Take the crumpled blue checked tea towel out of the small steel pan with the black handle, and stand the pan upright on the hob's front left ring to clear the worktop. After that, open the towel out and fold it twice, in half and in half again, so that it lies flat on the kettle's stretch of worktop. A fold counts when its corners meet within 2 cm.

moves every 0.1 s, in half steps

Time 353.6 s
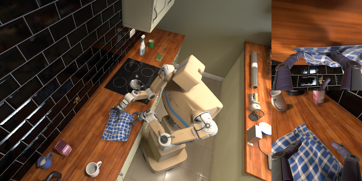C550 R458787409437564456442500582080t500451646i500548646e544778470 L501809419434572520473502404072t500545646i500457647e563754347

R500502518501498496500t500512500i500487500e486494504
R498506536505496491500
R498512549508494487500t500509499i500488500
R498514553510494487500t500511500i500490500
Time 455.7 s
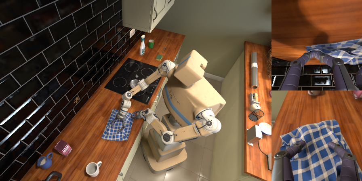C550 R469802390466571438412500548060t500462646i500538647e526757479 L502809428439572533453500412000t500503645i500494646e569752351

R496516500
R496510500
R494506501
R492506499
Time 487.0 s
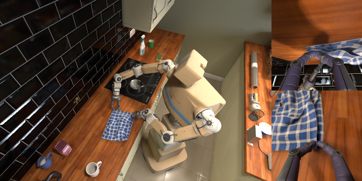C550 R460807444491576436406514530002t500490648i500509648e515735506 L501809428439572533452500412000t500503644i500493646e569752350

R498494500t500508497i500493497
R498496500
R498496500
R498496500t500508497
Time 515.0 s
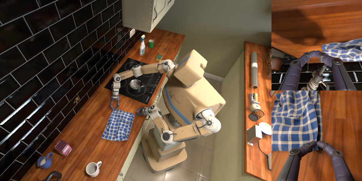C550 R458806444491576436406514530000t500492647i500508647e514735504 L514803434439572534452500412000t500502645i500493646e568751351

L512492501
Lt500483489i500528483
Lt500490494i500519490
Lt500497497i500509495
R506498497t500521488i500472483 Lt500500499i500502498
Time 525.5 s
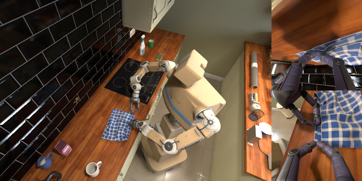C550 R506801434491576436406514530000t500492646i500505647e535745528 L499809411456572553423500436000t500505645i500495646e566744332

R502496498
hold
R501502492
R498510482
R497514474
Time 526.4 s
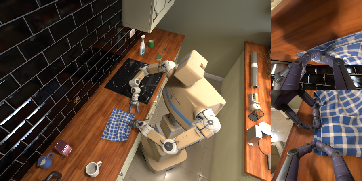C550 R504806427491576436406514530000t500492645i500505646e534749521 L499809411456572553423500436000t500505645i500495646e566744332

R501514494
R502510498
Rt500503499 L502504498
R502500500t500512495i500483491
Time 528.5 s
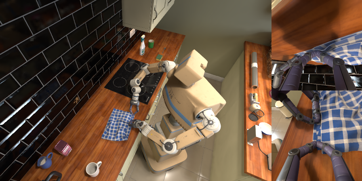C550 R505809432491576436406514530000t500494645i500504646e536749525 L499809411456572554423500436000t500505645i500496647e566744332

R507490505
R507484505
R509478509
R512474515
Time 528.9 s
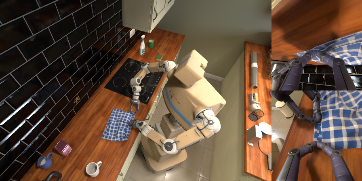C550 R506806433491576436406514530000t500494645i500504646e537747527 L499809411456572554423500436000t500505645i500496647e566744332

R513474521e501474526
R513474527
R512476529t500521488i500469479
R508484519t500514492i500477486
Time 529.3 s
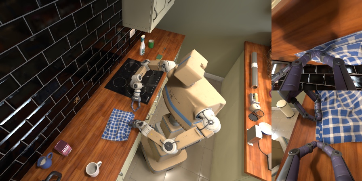C550 R508801439491576436406514530000t500494645i500504646e538742533 L499809411456572554423500436000t500505645i500496647e566744332

R505492505t500507496i500486493
Rt500500499i500496498
Rt500500499i500498499
R500498498 L504502498
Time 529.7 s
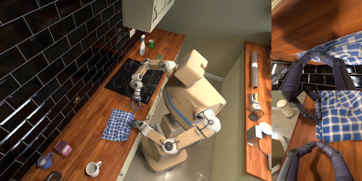C550 R509801440491576436406514530000t500492645i500505646e538741534 L499809411456572554423500436000t500505645i500496647e566744332

R492502497t500501499i500498499 L506496497
R483504494 L507490495
R481506492 L512482497
R483510492 L518474498
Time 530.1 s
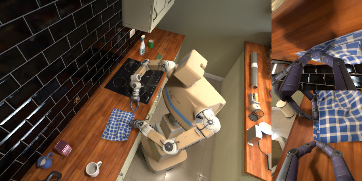C550 R505802439491576436406514530000t500491645i500505646e537742532 L500807410456572553423500436000t500505645i500496647e566744331

R487514494 L526470499
R489516493 L532466502
R493516495 L533468506i500536474
R496516497t500502500i500497499 L533472506
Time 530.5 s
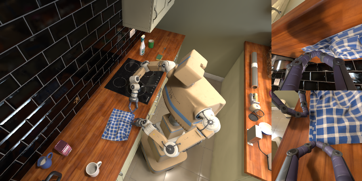C550 R502806438491576436406514530000t500491645i500505646e536744529 L506801411455572553423500436000t500505645i500496647e568743327

R498516498 L533476508
R502514500t500507498i500491496 L531478508t500481490i500528482
Rt500516492i500477487 L521486505t500488494i500519489
Rt500524486i500466476 Lt500495497i500510494
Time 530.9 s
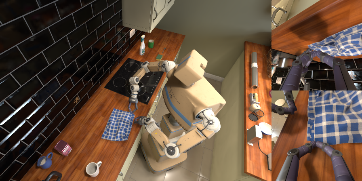C550 R502809438491576436406514530000t500493645i500504646e537746528 L511798412455572553423500436000t500505645i500495647e568743325

R502500500t500524486 Lt500499499i500503498
hold
Lt500499499i500503498
R504498500i500467477
R508498497
R514498496t500524487i500466477
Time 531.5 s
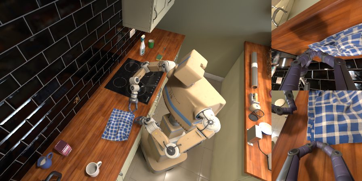C550 R502809438491576436406514530000t500494644i500504646e537746529 L511798412456572553423500436000t500507645i500494647e568743325

R517498494
R517498494
R517498494i500465476
R516500496
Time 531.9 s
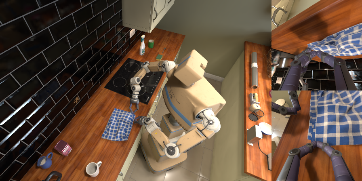C550 R505809437491576436406514530000t500495645i500504646e538746529 L511798412456572553423500436000t500507645i500494646e568743325

R512500497
hold
hold
hold
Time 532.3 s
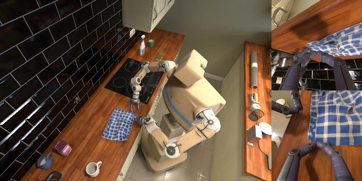C550 R506809436491576436406514530000t500495645i500504646e538746529 L511798412456572553423500436000t500507645i500494646e568743325

L501508506500490500500
L498520512500478500500
L494528517500472500500
L494530517500470502500
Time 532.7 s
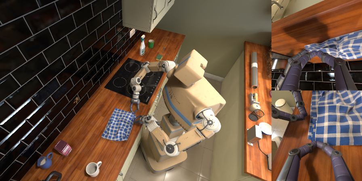C550 R506809436491576436406514530000t500495645i500504646e538746529 L510802415448572546434500425000t500507645i500494646e569747329

L496524513500476502500
L497518508500482500500
L499514504
L499514504
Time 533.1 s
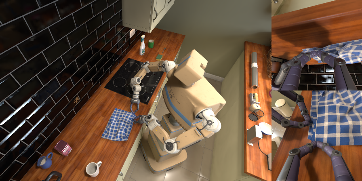C550 R506809436491576436406514530000t500495645i500504646e538746529 L509807417444572540442500418000t500507645i500494646e570751334

L499512504500500502500
L499512504
L501506506
L501500510t500489495i500519491
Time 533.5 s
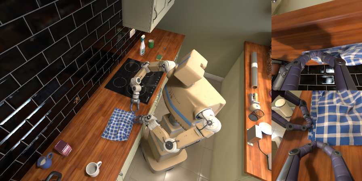C550 R506809436491576436406514530000t500495645i500504646e538746529 L508809418443572540442500418000t500507645i500494646e570751336

L503500512t500480489i500531481
L503498512t500475485i500536475
L503498512
L503498512i500535476
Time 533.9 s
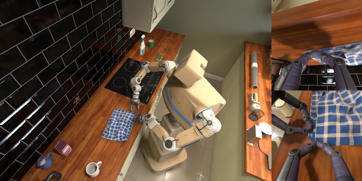C550 R506809436491576436406514530000t500495645i500504646e538746529 L508809421443572540442500418000t500506645i500496646e570752338

Lt500481490i500529482
Lt500486494i500522489
Lt500485494i500523488
Lt500483492i500525486
R504498500 Lt500479489i500531481
R504494501 Lt500477487i500534478
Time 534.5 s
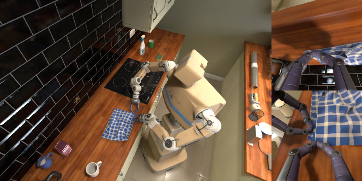C550 R506809436491576436406514530000t500495645i500504646e538746529 L508809421443572540442500418000t500506646i500496647e570752339

R502488502 Lt500475485i500537474
R499478506t500523486
R495470511
R490466515
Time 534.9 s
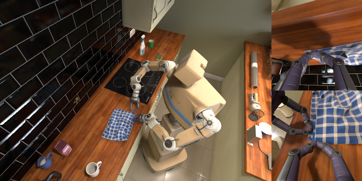C550 R505805438491576436406514530000t500495645i500504646e537744531 L508809421443572540442500418000t500505645i500496647e570752339

R482466518
R461470523
R439478528t500520488i500468479
R421484530t500514492i500477486
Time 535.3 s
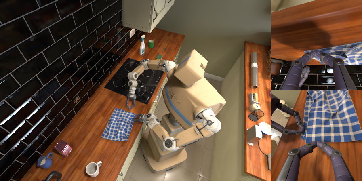C550 R495800444491576436406514530000t500494645i500504646e535740532 L508809422443572540442500418000t500505645i500496647e570752339

R417486528t500507496i500486493
R421490528t500500499i500496498
R427494525t500500499i500498499
R432498522t500500499
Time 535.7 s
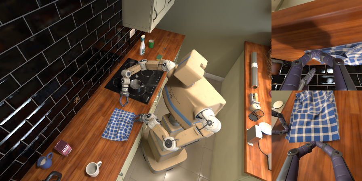C550 R478799450491576436406514530000t500492645i500505646e529737527 L508809422443572540442500418000t500505645i500496647e570752339

R436502520
R436502520
R438502518t500502499
R446502517
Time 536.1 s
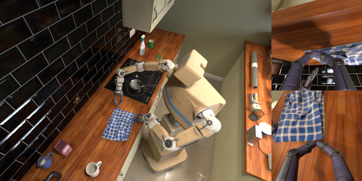C550 R465800454491576435406514529000t500491645i500505646e521735519 L508809422443572540442500418000t500505645i500496647e570752339

R459502513
R477500507
hold
hold
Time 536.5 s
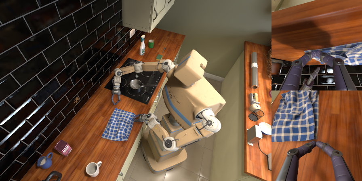C550 R460800455491576436406514530000t500491645i500505646e517733514 L508809421443572540442500418000t500505645i500496647e570752339

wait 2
R504496500
R506496499
hold
Ri500497498
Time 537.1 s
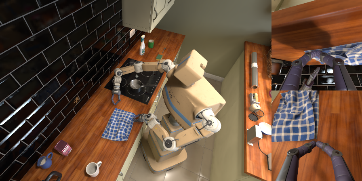C550 R460800456491576436406514530000t500491645i500505646e517733514 L508809422443572540442500418000t500505645i500496647e570752339

Rt500503499
hold
R504496498500500502500i500497499
R499500488503500512500 L502500500
R493504479507500525500
R490506471508500533500
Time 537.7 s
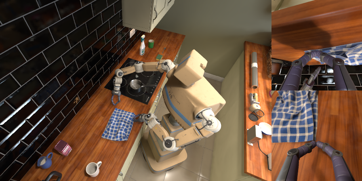C550 R459801454484577438405505530000t500492645i500505646e519735516 L508809422443572540442500418000t500505645i500496647e570752339

R488506471508500533500 L504500500
R491510473505502528500 L504500501
R497510478504502518500 L504500503
R502514480501500510500 L505502505i500537474
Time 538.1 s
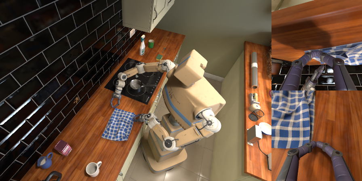C550 R456804448470576442406486530000t500492645i500505646e523740518 L508809422443572540442500418000t500505645i500496647e570752339

R504516481 L505502507
R506516487 L505500509
R507510491 L505500509
R509510495t500511495i500483491 L507500509
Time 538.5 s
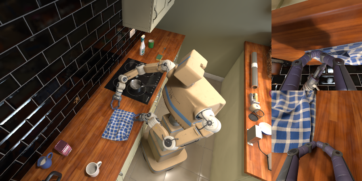C550 R456807446469575442406484530000t500492645i500505646e523742516 L508809423443572540442500418000t500505645i500496647e570752341

R510508497t500520490i500471482 L507500507
R508504497t500524486i500466476
Ri500466476
hold
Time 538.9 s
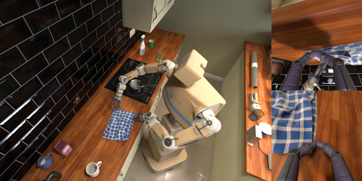C550 R457809445469575442406484530000t500495644i500504646e524743516 L509809424443572540442500418000t500505645i500496647e570752341

hold
L506496501
R504494498t500523487i500465476 L510490501
L513482506500496500500
R506494497 L516478512500490500500t500477487i500535477
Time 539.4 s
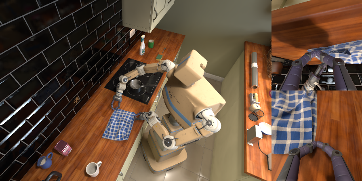C550 R457809445469575442406484530000t500495644i500505646e524743516 L510807425443572539444500417000t500505645i500496647e570752342

L519476520500484500500t500475485i500537474
R506496497 L519478524500484500500
R504498498 L520480530500488500500t500480489i500530481
R504500498 L518486532i500530480
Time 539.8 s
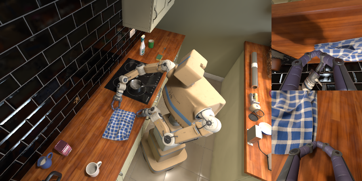C550 R458809445469575442406484530000t500495644i500505646e524743516 L514803431439572533452500412000t500505645i500495647e571754347

R504500500 L516490532500496500500
R504500500 L516492530t500484491i500524485
R504500500 L510494519t500490495i500517491
Lt500495497i500509495
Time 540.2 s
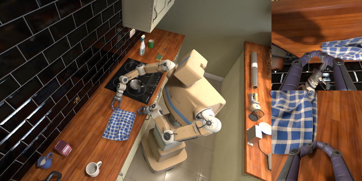C550 R458809445469575441406484530000t500495644i500505646e524743516 L516802436439572533453500412000t500505646i500495647e571754353

Lt500499499i500504498
L504498498i500504498
L502500498500502500500i500504498
L490502499500510500500i500504498
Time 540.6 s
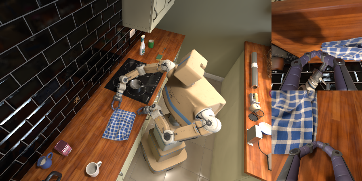C550 R458809445469575441406484530000t500495644i500505646e524743516 L516803436440572533452500412000t500507646i500494647e571754353

L476506501500518502500t500498499
L468508502500520502500t500498498i500504498
L468508502500522500500
L474508503502520500500
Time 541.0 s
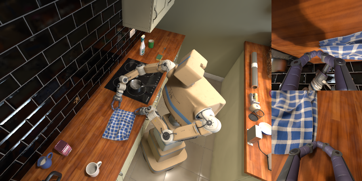C550 R458809445469575441406484530000t500495644i500505646e524743516 L509805437445572542439500421000t500507645i500494647e568751352

L480508502502514500500t500498499i500503498
R504502500 L490510499500508500500
L496510499
L498512498
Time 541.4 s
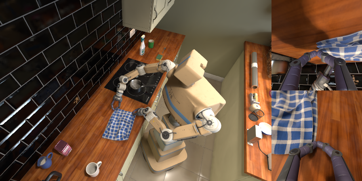C550 R458809445469575441406484530000t500495644i500505646e524743516 L506808437447572545435500424000t500507645i500494646e567750353

L500512500
L500506500t500493497i500512495
L502502500t500484492i500525486
Lt500476486i500536475
Lt500476486i500536475
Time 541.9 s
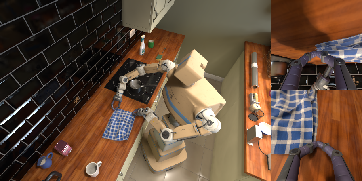C550 R458809445469575441406484530000t500495644i500505646e524743516 L506809438447572545435500424000t500506644i500496646e567750354

Lt500476486
L506500499
L508500497i500536475
L511500495i500537475
L513500494t500476487
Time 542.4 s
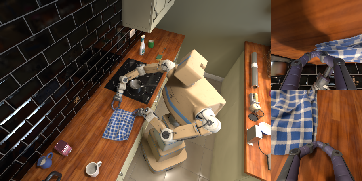C550 R458809445469575441406484530000t500495644i500505646e524743516 L506809437447572545435500424000t500505644i500495646e567750353

L513500494
L513500492
L513500492t500476486i500538474
L513500492
